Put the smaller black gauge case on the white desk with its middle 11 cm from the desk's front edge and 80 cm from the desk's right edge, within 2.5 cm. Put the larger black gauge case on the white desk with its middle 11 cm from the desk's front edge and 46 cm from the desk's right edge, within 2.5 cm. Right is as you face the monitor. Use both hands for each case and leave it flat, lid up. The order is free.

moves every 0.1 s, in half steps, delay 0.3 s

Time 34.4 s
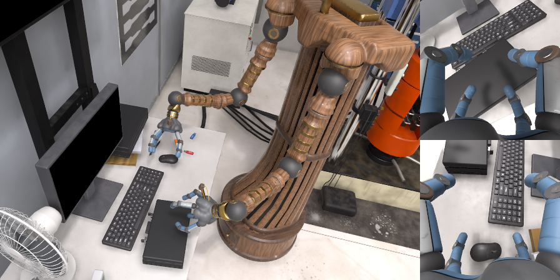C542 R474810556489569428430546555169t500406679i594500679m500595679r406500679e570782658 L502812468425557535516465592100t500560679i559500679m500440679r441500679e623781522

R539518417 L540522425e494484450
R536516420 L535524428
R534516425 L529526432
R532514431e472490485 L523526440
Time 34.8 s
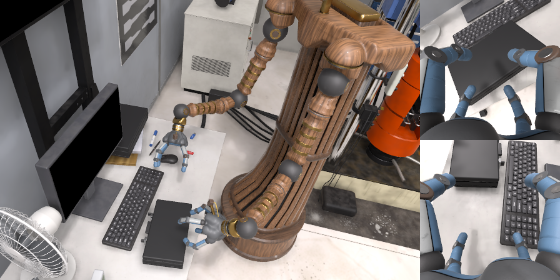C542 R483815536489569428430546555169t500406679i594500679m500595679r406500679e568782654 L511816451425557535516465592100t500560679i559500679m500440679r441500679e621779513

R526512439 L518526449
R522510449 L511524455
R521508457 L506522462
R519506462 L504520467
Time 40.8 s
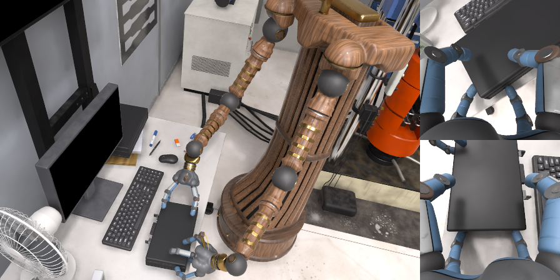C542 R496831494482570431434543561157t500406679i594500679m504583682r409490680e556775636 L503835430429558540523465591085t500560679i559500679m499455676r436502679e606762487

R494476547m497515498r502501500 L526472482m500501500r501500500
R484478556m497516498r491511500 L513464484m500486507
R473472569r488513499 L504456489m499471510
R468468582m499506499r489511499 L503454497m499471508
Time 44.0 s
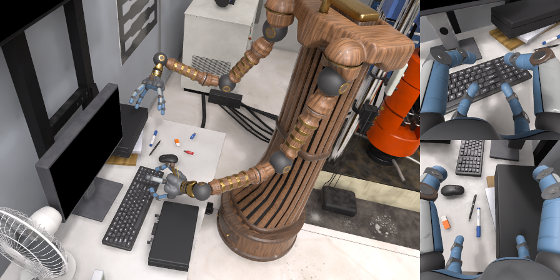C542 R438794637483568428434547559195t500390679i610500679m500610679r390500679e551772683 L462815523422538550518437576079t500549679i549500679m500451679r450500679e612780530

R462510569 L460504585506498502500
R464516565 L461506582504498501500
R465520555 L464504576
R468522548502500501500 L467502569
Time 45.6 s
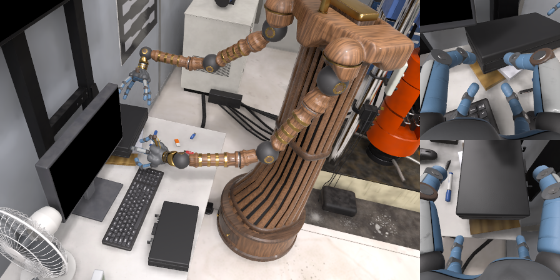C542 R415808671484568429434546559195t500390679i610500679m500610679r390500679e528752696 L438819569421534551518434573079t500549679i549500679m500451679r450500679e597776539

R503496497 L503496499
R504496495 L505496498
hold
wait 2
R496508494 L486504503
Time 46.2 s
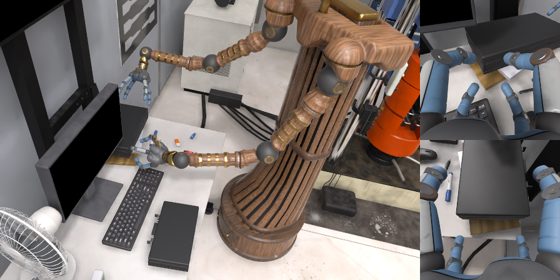C542 R415808671484568429434546559195t500390679i610500679m500610679r390500679e528752696 L438819569421534551518434573079t500549679i549500679m500451679r450500679e597776539

R488518487 L468510509
R482526480 L456512515
R481528477 L452516518
R482522474 L455512521
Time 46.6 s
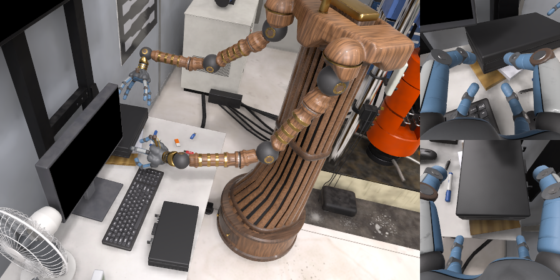C542 R414810670484568429434546559195t500390679i610500679m500610679r390500679e526751695 L436820570421534551518434573079t500549679i549500679m500451679r450500679e593773539

R489514472 L463508522
R494506472 L472502521
R498502473 L479500520
R500498472 L489498523
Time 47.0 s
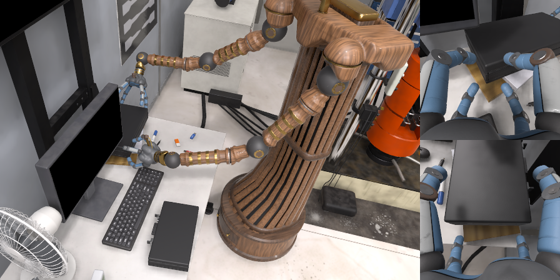C542 R409816665484568428434546559195t500390679i610500679m500610679r390500679e521747692 L425823574421534551518434572079t500549679i549500679m500451679r450500679e579766540

R502498473 L498496527
R504496474e493496495 L503496531
R505496470m501499500 L504494534
R504498467m502496501 L502494537
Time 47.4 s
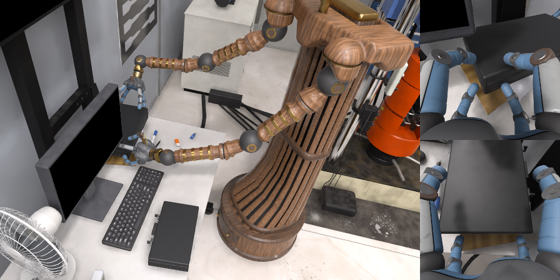C542 R408817659484568429434546559195t500390679i610500679m500610679r390500679e521748690 L420824579421534551518434573079t500549679i549500679m500451679r450500679e574762543

R503500465m504492502r505495502 L502496539m495508500r501501500
R505502465m506489504r508494503 L502498537m494513499
R506504468m506485506r511493504 L504498534m492518499r501501500
Rm510481508r513491506 Lm489523499
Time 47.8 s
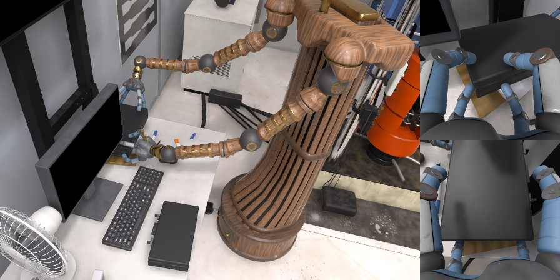C542 R408816656484570431434544561195t500390679i610500679m494619675r384507676e522749689 L420824584420535549516435574091t500549679i549500679m507438679r450499679e575762545

Rm511478509r514489506 L507496526m486527498
R515498484m513476509r516487507 L513488533m484530497r500501500
R524492492m510474510r517486507 L523478541m483533496
R530484499m511471511r517484507 L532468549m481538495e520516497
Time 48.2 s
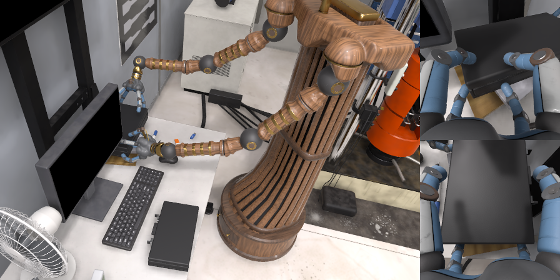C542 R408816655484572433434543562195t500390679i610500679m493622673r383509675e522750689 L420824585419536547515436575096t500549679i549500679m512434679r450500679e576763546

R535474505m512469511r516483506 L539460554m480544492r500499500
R535466503m513467511r517482506 L539456554m482550489
R531464497m514466510r519481506 L533456552m483555486
R523468490m515465510r520481506 L524458548m485559483
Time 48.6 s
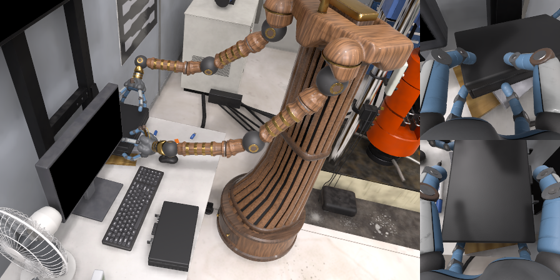C542 R412816658484572432434544562195t500390679i610500679m495621674r385509676e528755691 L423821589419536546515436575103t500549679i549500679m507427682r451501679e583769545

R517472485m516464510r521480506 L517464545m486562481
R511482478m517463510r522479507 L510474540m488563479
Rm518462509r522478506 Lm489564477r505498499
Rm518462509r523478506 Lr506497499
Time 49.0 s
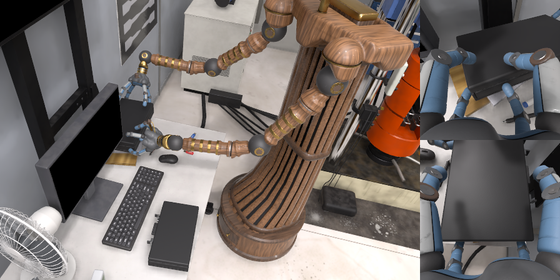C542 R417810663485572432435544562195t500390679i610500679m495617676r386505677e532756693 L429815593420537547515436576104t500549679i549500679m499426682r447501679e589772545

Rm519461508r523478506 L506482535r506496500
Rm520461508r524478506 Lm490562478r507495500
Rm520460508r524478506 Lr507494500
Lr507495499
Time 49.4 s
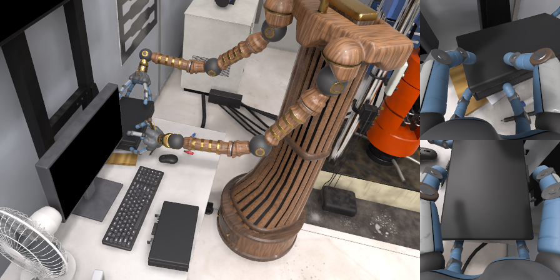C542 R417809664485572433434544562195t500390679i610500679m497614677r387502677e531756694 L429815593420537547515437576101t500549679i549500679m499429681r447503679e589772545

Rm518460507r523478505 Lr507495499
Lr507495499
L504482540r507496499
Rm517461506
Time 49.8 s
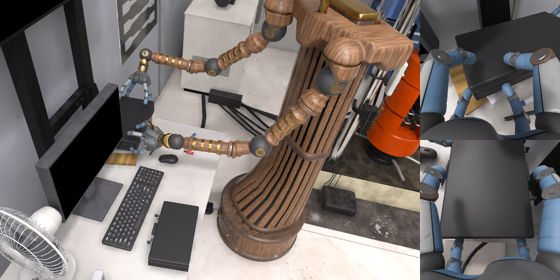C542 R417809665485573433434543562195t500390679i610500679m500611678r390500679e531756694 L429815592420538547515437576101t500549679i549500679m500429681r449500679e589772545

Rm517460506 Lm489562478r507497499
Lr508497500
hold
Rr522481504 Lr507498500
Rm516461506 Lr507499499
Lr507500499
hold
Rm514460507r521482504 Lr506501499
Rr520482504 Lm487561478r506501500
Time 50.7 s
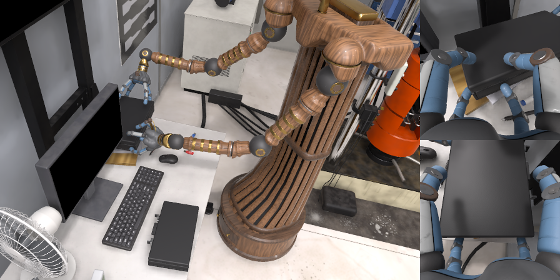C542 R417809665485573433434543562195t500390679i610500679m501610679r391499679e532756694 L429815592420538547515437576101t500549679i549500679m501429681r451498679e589772545

hold
Rm514460507 Lr506502500
Rm513460507r520483504 Lm486561478
hold
Lr506503499
Rm513459507r520483505 L504480540511504504500
hold
Rm512459507r519483505
Lr506503500
Rr520484505 Lm485560478
Lr506504500
Rr521484505
hold
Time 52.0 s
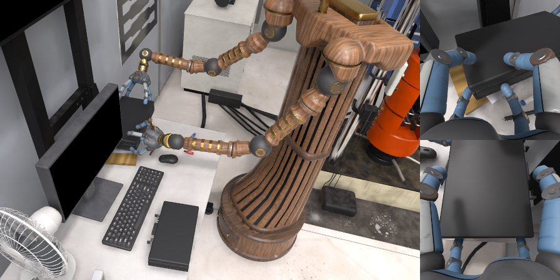C542 R417809665485573433434543562195t500390679i610500679m500610679r389499679e532756694 L429815592420538548515437576099t500549679i549500679m500430681r450499679e589772545

Rm513458507
Lr507504499
Lr507505499
Rr522485505
hold
hold
hold
Lr507505500
Rm513457507 Lm485560478
hold
Rr522485505
Lr508505499
hold
hold
hold
Rm513456508r522486506
hold
Lr509505499
Rm513455507
Rr523485506
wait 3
Rm513454507
hold
hold
Rr524485505 Lr510505499
hold
hold
Rm513455506e494506476
Rr523485506e492508465
Re492508460
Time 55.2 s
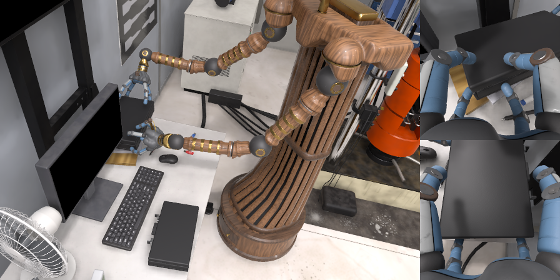C542 R417809665485573433434543562195t500390679i610500679m500611679r390500678e531756694 L430815592421538548516437576099t500549679i549500679m500431681r450500679e589772545

Re492508460
Re491506462
R508496462m512455507e491504464
Rr524484506e489504463 L501480541r510505498
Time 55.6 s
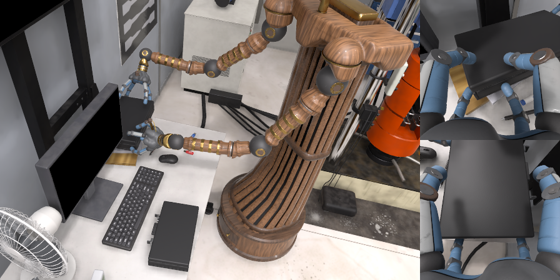C542 R417809665485573433434543562195t500390679i610500679m500610679r390500678e530757688 L430815592421538548516437576099t500549679i549500679m500431681r450500679e589772545

Re489502463
Re489502463
Re488500465
Re488498465
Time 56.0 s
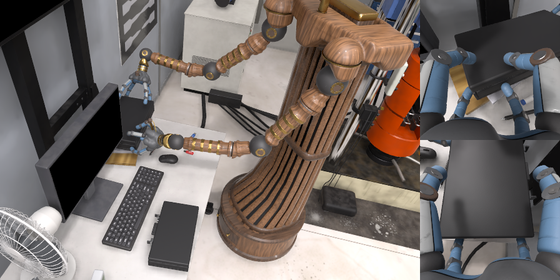C542 R417809665484573433434543562195t500390679i610500679m500610679r390500679e529758682 L429815592421538548516437576099t500549679i549500679m500431681r450500679e589772545

Re487496467
R513496462e495502468 L507478542
R531492460486500503500e513518473 L521476538
R549488457r525484506 L540472535511506504500
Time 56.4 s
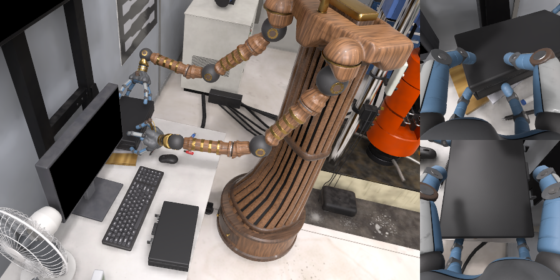C542 R417809665484573433435543562195t500390679i610500679m500610679r390500679e527758676 L429815592421538548516437576099t500549679i549500679m500431681r450500679e589772545

R570486454486500503500m511454507 L560470532r510505499
R583486453 L573470529
R595488449484500502500 L587474525514506503500
R601488445 L593476521
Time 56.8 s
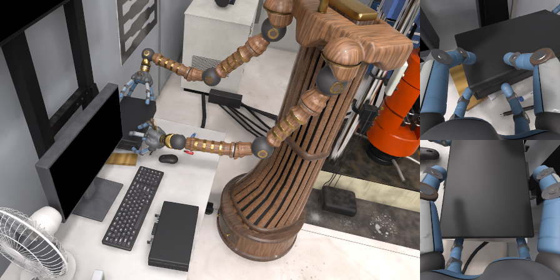C542 R423808664484573434435543563195t500390679i610500679m500610679r390500679e534764672 L435813591421538548516437576099t500549679i549500679m500431681r450500679e597776544

R603490440483500504500 L594480518513506505500r511505498
R603494435483500504500 L594482513
R600496432484500502500 L591484508513506505500
R598496427484500502500m511454507 L587488502
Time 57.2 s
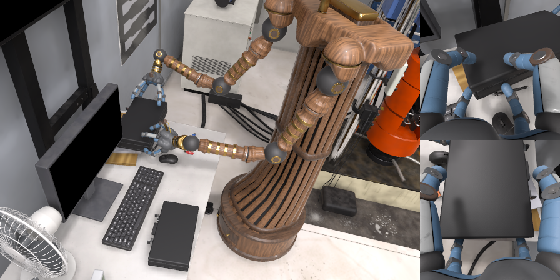C542 R443805660483573434436543564195t500390679i610500679m500610679r390500679e553776667 L454811587422539549517437576098t500549679i549500679m500432681r450500679e617783545

R594496419483502504500 L581488495514508503500
R591496411483502504500 L576488487514508503500
R586494403483502504500 L570486480514508503500
R581492397485504505500r526484506 L566486474514510503500
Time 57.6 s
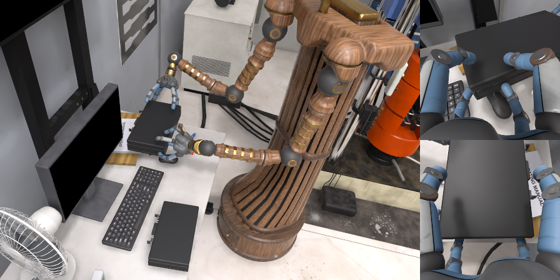C542 R463805652482573434437543565195t500390679i610500679m500610679r390500679e573783663 L474810579422538550518438576098t500549679i549500679m500431681r450500679e635786546

R577490393 L562484468
R573490391 L563484467514508503500
R571488390483500506500m510454507 L565484465m485559478r511503499
R574486389 L565484465
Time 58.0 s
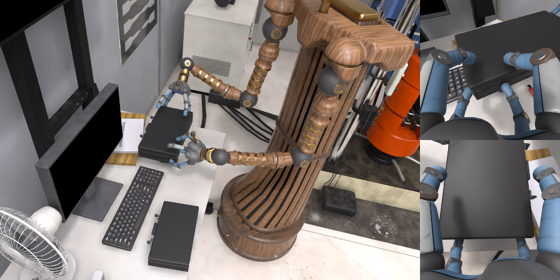C542 R481805638480574436440543567195t500390679i610500679m500610679r389500679e593786661 L489810565424538553521438575099t500549679i549500679m500431681r450501679e646786548

R575486390 L565484465r510502499
R575490390483502506500r527483506 L563488467514508503500
R577492393483506506500 L554492467514512501500r510501498
R578494393483510506500m511454507 L545494468514514501500m484560478
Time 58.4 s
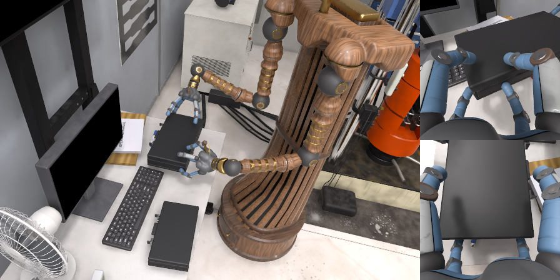C542 R495803622480574436440543568195t500390679i610500679m500610679r389500678e610786661 L503808549425538553521438575099t500549679i549500679m500431681r451502679e655786550

R578498395483512506500r528483507 L537496467514516503500r509501498
R573500396483512506500r529483507 L536502469514518503500
R564502396482508508500 L537506472513514501500r509500499
R550506401482502508500m512454507e554482515 L542510476513506501500
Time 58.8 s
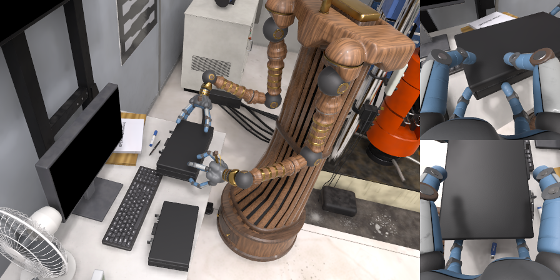C542 R511804606476574437444542571195t500390679i610500679m499610679r389500678e629782663 L515808533427538557525437574099t500549679i549500679m501431681r451501679e653786549

R525510415483490506500m513454507r530483507 L542514491514496501500
R502514430483482506500r531483507 L538518508514488501500
R487518441481480505500 L529524520513486501500r509500498
R484522447481482505500r531483506 L518526526513488501500r509499498
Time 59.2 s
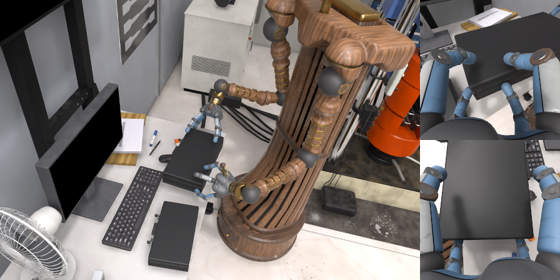C542 R522807592474574438446542573195t500390679i610500679m499610679r388500678e636780665 L524811519429538559528438573099t500549679i549500679m501431681r451501679e653786548

R487524450483488506500m514453507 L508526529514492503500r509499499
R496522451483492506500r531483506 L502526529514498503500
R501516453r531483506 L497520529514502503500
R506510457 L494512532r508498499
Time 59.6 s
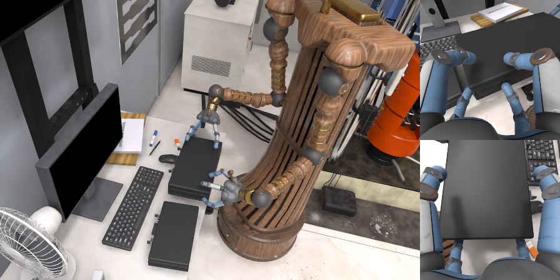C542 R519813587483574434437543564195t500390679i610500679m499610679r389500678e627783664 L530817514422538549518438576099t500549679i549500679m500431681r451501679e661785552

L494504538m483560478
hold
L493494540
L493494540
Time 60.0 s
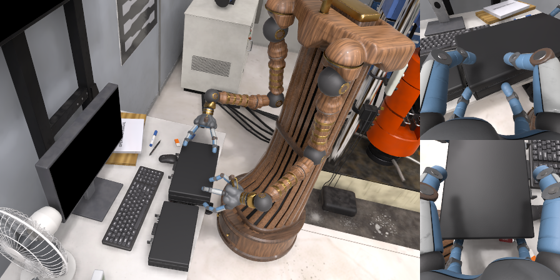C542 R517818584485573434435543562195t500390679i610500679m500610679r390500679e626783664 L531822512420537547516437576100t500549679i549500679m500430681r451501679e660785552

hold
R508490464483500504500
Rm512453507r531482507 Lr508498499
hold
hold
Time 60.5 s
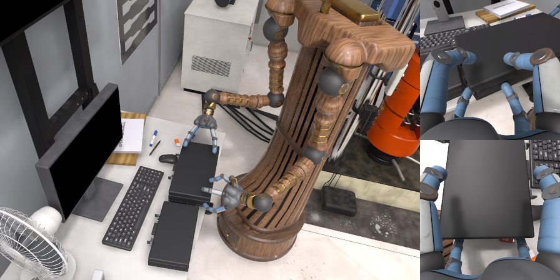C542 R517818585485574434435543562195t500390679i610500679m501610679r390500679e626783664 L531822512420538547516437576100t500549679i549500679m500430681r451501679e660785552

hold
Rm511453507
Rr531482506
hold
Lr507498498
hold
hold
L493494540512506503500
Lr508498499
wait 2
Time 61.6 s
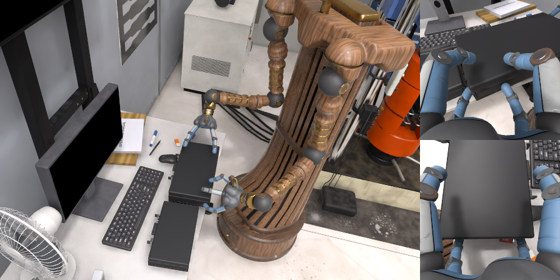C542 R517818584485574434435543562195t500390679i610500679m500610679r390500679e625783664 L531822512420538547515437576100t500549679i549500679m500430680r450500678e661785552

Lr508497500
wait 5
Rm510453507
hold
Rr531482505
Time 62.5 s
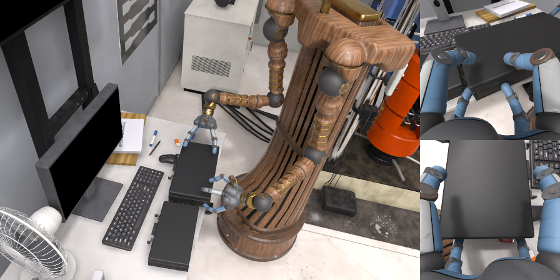C542 R517818584485574434434543562195t500390679i610500679m500610679r390500679e625783664 L531822512421538547515437576101t500549679i549500679m500429680r450500679e660785552

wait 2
R508496464 L492498538
R505502461r531482506 L489504534
R503508458483502504500 L485512533
R503510458483504504500 L486516531
R506512462 L487520534
R508514462 L491520535512506503500r507498499
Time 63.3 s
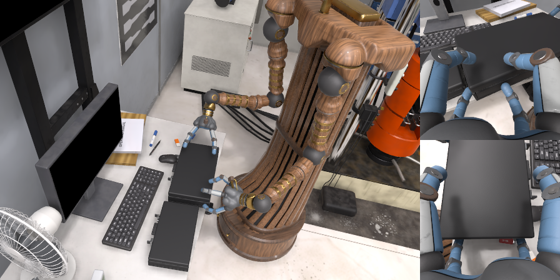C542 R517821583485574434434542562195t500390679i610500679m500610679r390500678e625783664 L530824511421538547516437576101t500549679i549500679m500429680r450500679e659785552

R509512465 L492518538
R509508465 L494514538
R507506466r531482507 L494510538511506504500
R509506467m509453507r531481507 L494510538m484561478
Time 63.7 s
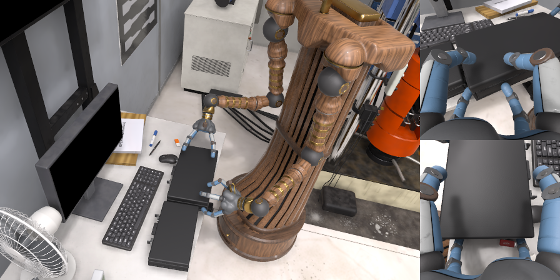C542 R516825583485574434435543563195t500390679i610500679m500610679r390500678e625783664 L529830510421538548516437576101t500549679i549500679m500429681r450500679e657786550

R509502465 L494510538
R508498464 L494510538
R508498464 Lr505495500
Rm508454507 Lm480558479
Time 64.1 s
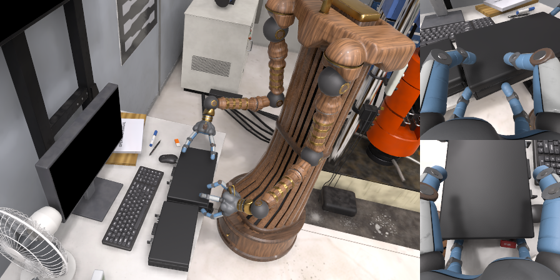C542 R516828583483574434435542563195t500390679i610500679m501610679r390500679e626783664 L529832510420537548517438577098t500549679i549500679m502432680r452502678e657786550

L493504540m479558479r503495500
Lr503495500
R509496465m507455507r530483506 Lm478557478
R510496469 L495502530m477557478r503496500
R509496478m506455507 L493502517r502496500
R508496484 L493502506m477556478r503496500
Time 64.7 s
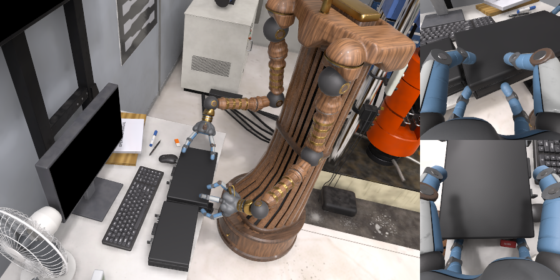C542 R516828583483574435435541564195t500390679i610500679m501609679r391499679e626783664 L529833510420538547516438577096t500549679i549500679m503433680r452500678e656786550

R508496490m505458506r528486505 L496502499
R510494495m504461505 L497500492m480550478
R508492501m502464504r525489504 L498498488r509495499
R507490505m501469504r523490504 L498496484r512495499
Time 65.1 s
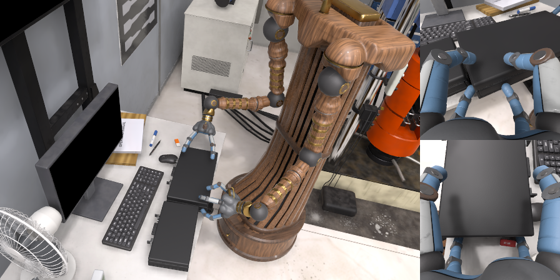C542 R516829584483573433434542563194t500390679i610500679m503604681r393494680e627783664 L528833507421537549518437576088t500549679i549500679m498442680r447501679e652786548

R508490507m500475503r520492503 L497496481m486535481r513495498
R507488509m499483502r515494502 L498496484m491526485r514496498
R505488515m499490502r510497502 L501496487m494517490r514497497
R505478519m499499501r505499501 L514490486m498508495r513498497
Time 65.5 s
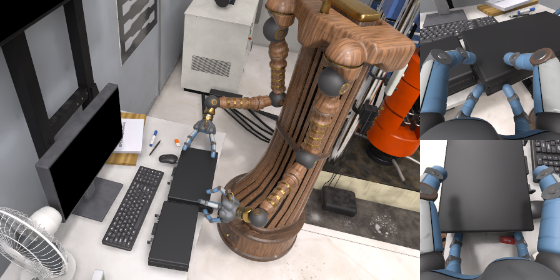C542 R517828587482570431434544561180t500390679i610500679m504590684r401490682e630782665 L528833501422536551519435574064t500549679i549500679m487466673r445499680e647786544

R508466524m499508499r498502500 L527482485m501499501r510500497
R505452530m498523495r487509497 L544470481m511477513r498503500
R505440532m498525494r482511496 L553456480m513471514r493504501
R505436526m498520495r485509496 L550450483m511475510r492503501
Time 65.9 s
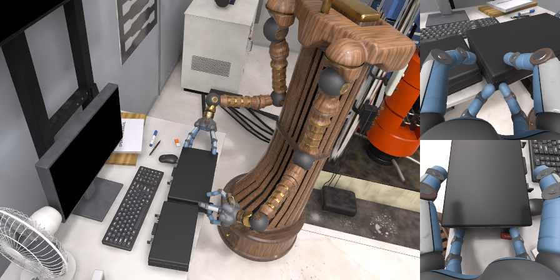C542 R518825590483569429434545560171t500390679i610500679m503581686r411487684e632781665 L530832497422534552519434573047t500549679i549500679m481483663r458496678e646786543

R505440521r491505497 L542448486m510486504r494501501
R502450516m500504498 L536452490m506493502
R501458513m500502499 L531458493
R503464510 L523464496
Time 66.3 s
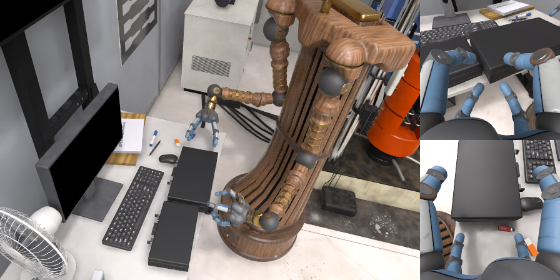C542 R519812596482568429435546560195t500390679i610500679m500607680r393499680e632781665 L540822493421534551519434573075t500549679i549500679m495455678r453500678e650786545

R502470507r499500500 L518472498
R502482505 L512482498
hold
hold
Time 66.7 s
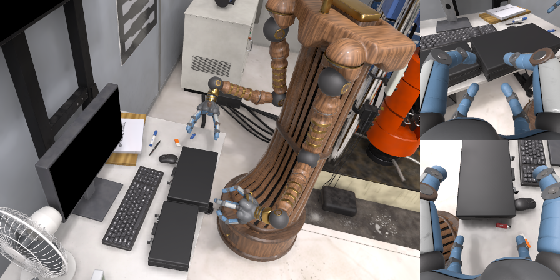C542 R520803599483568429435546560195t500390679i610500679m500610679r391500679e631782665 L546814491422534552519434573080t500550679i549500679m499450679r451500679e652786546

hold
hold
hold
R501500503 L501498503
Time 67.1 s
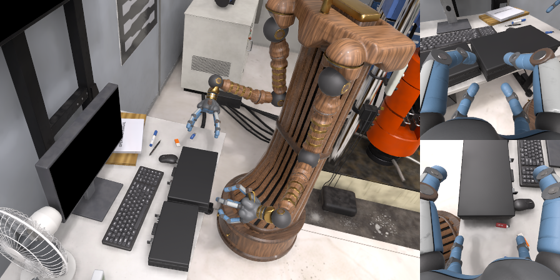C542 R520802599483568429435546560195t500390679i610500679m500610679r390500679e631782665 L547813491422534552519434572080t500550679i549500679m499450679r450500679e652786546

R500500504 L500498504
hold
hold
hold
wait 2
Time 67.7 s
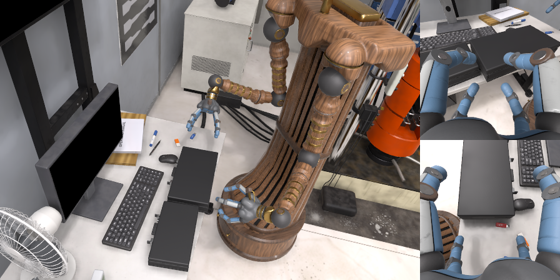C542 R519802600483568429435546560195t500390679i610500679m500610679r390500679e631782665 L547813491422534552519434572080t500550679i549500679m499450679r450500679e652786546

hold
hold
hold
hold
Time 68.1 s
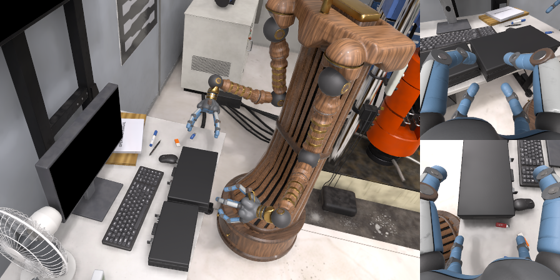C542 R519802600483568429435546560195t500390679i610500679m500610679r390500679e631782665 L547813491422534552519434572080t500549679i549500679m499450679r450500679e652786546

hold
hold
hold
hold
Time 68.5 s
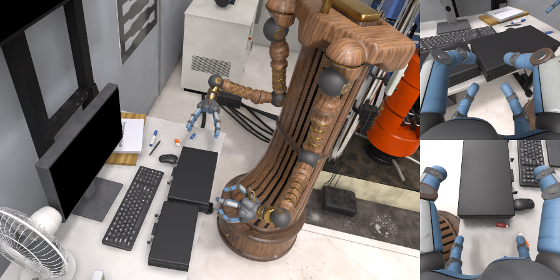C542 R519802600483568429435546560195t500390679i610500679m500610679r390500679e631782665 L547813491422534552519434572080t500550679i549500679m499450679r450500679e652786546

done
